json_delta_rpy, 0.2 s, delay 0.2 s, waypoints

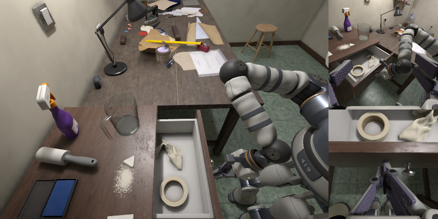R 360 1 94, 52 0 -85, 0 -100 0, 0. L 271 167 404, 51 -81 -29, -79 -57 21, 120. Camera 542 206 707, 3 -66 -75, -100 0 -3

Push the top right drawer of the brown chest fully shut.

{"right": {"position": {"x": 112.6, "y": -0.4, "z": -1.9}, "rotation": {"roll": 0.5, "pitch": -5.0, "yaw": 0.0}}, "left": {"position": {"x": 1.7, "y": 0.4, "z": -0.6}, "rotation": {"roll": 0.0, "pitch": 0.1, "yaw": 0.0}}}
